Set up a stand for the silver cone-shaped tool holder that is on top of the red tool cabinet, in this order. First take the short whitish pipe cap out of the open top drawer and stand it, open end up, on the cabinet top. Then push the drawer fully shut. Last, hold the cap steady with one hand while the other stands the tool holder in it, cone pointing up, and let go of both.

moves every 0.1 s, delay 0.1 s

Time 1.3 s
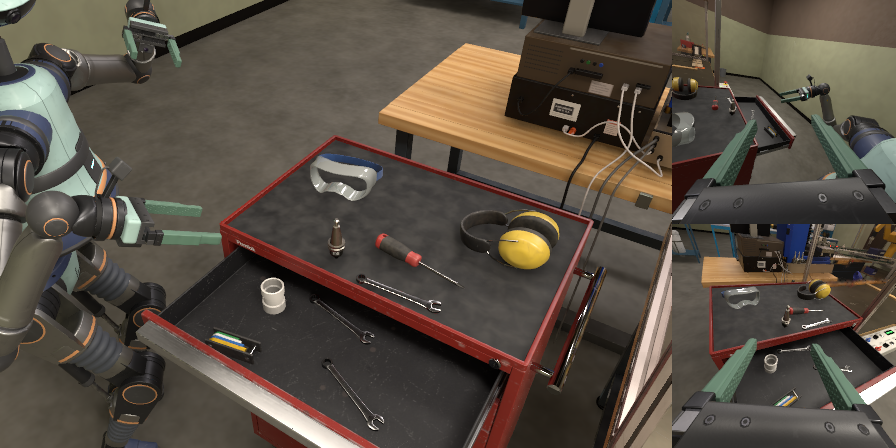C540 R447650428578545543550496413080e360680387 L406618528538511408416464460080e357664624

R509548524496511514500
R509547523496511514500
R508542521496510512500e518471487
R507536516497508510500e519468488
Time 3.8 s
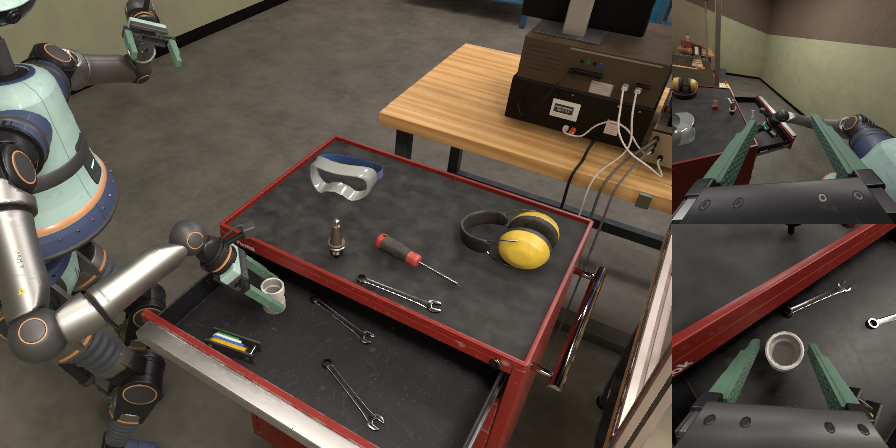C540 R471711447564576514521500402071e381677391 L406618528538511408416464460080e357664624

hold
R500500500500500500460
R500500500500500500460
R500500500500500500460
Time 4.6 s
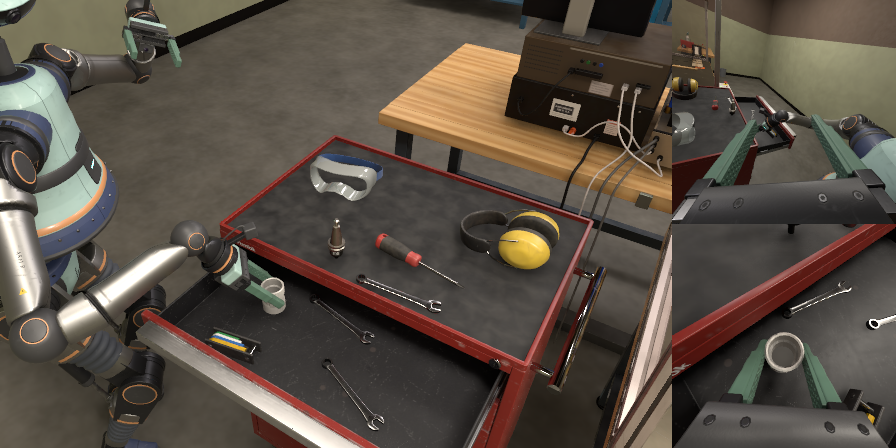C540 R471711447564576514521500402046e381677391 L406618528538511408416464460080e357664624

R500500500500500500490
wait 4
R499490499
R499480499
R499468497
R498459497
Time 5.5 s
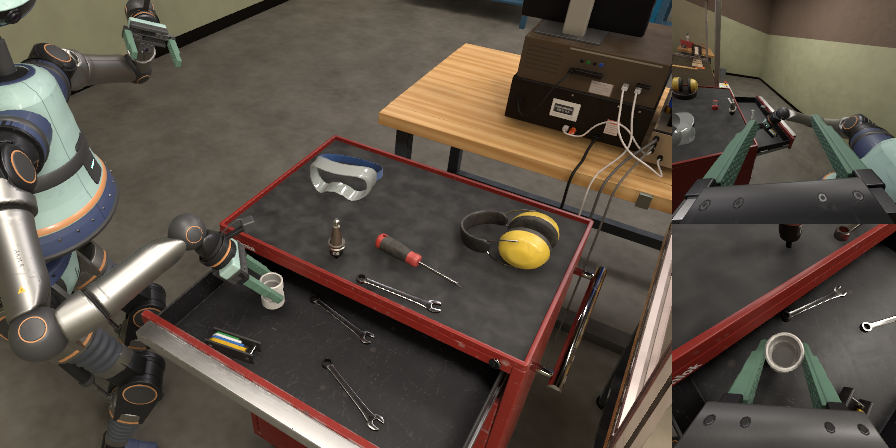C540 R471703446564576514521500402046e382674390 L406618528538511408416464460080e357664624

R498454496
R498452497
R499453500
R500457505
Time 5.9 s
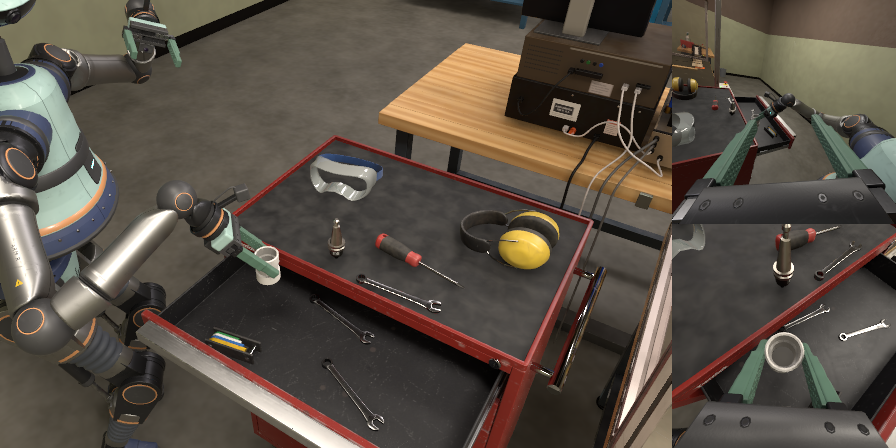C540 R470682445564576514521500402046e388667389 L406618528538511408416464460080e357664624

R502469518500499501500
R505482532
R508493542499498500500
R509499546500498499500
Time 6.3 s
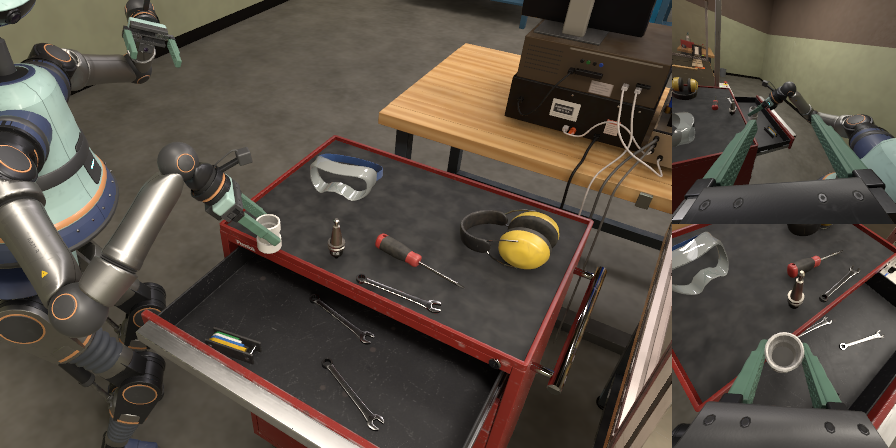C540 R472673457562577514523500403046e401668400 L406618528538511408416464460080e357664624

R508502547500498499500
R508503546500498499500
R506507537
R504511525501499500500
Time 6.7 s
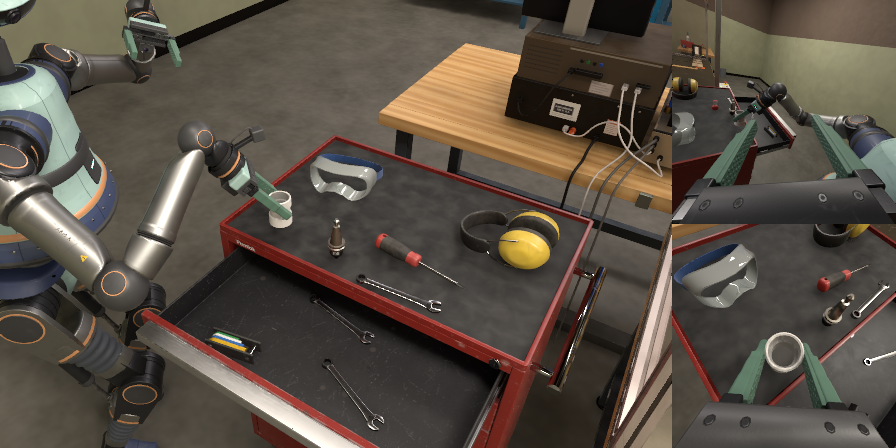C540 R475675476563576516525499403046e411670415 L406618528538511408416464460080e357664624

R502515513
R501518505
R500518501
R500515500
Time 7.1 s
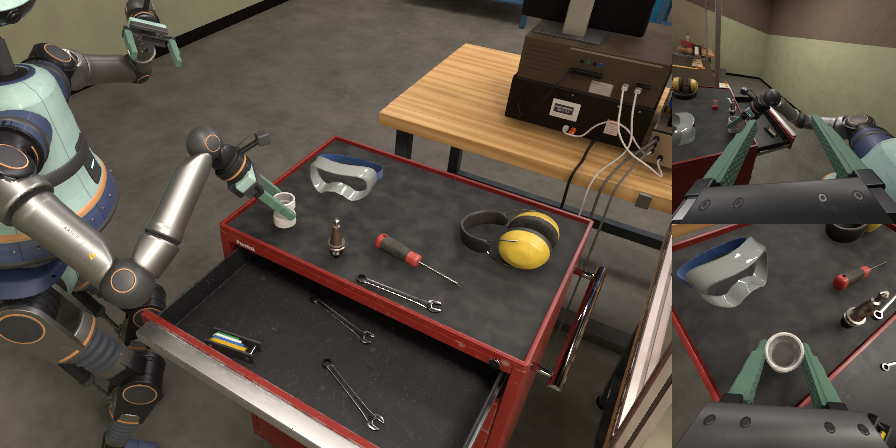C540 R476682480562576517525500403046e409673416 L406618528538511408416464460080e357664624

R500508500
hold
hold
R499501500499500500522
hold
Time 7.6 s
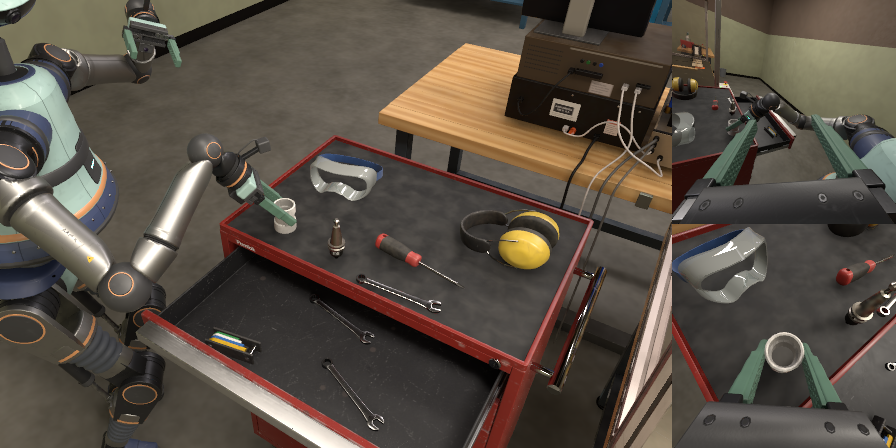C540 R476684480563576517525500403046e409674415 L406618528538511408416464460080e357664624

R500501500
hold
hold
hold
